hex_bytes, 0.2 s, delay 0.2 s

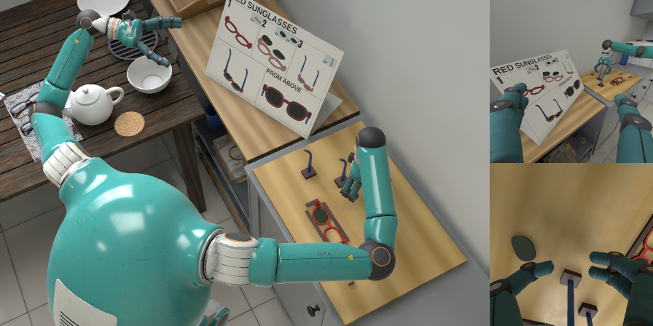R 268 1472 813, -1 100 -1, -62 -1 -78, 46, tips 0 -32 130, 12 32 131, -12 31 131. L -254 1253 1172, 97 20 -16, -17 5 -98, 126, tips 0 75 145, 12 -74 147, -12 -74 147. Base. Camera 2322, -3 85 52, 100 3 0

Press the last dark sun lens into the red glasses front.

8556BE83F7EB8067C2A2C800800800800800800800800800800800800800800800000800800800800800800800800800800800800
